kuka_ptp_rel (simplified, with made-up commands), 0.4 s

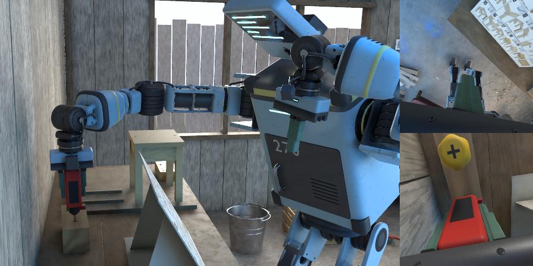R joints 116 35 -101 52 -82 86 -50, 639 -359 957, -3 0 -100, -91 41 2, 42. L joints 137 50 -84 118 118 -96 74, 386 183 1159, 0 -15 -99, 2 -99 15, 0. Torso joints 442. Base. Camera 1231 830 1405, -65 -73 -21, -75 66 2

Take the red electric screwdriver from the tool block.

R: PTP_REL {A1 3.24, A2 -0.34, A3 0.83, A4 -0.79, A5 0.44, A6 3.85, A7 -0.38}
R: GRIP(29.9)
L: PTP_REL {A1 0.01, A2 0.09, A3 0.02, A4 0.11, A5 0.02, A6 0.01, A7 0.02}
L: GRIP(0.2)
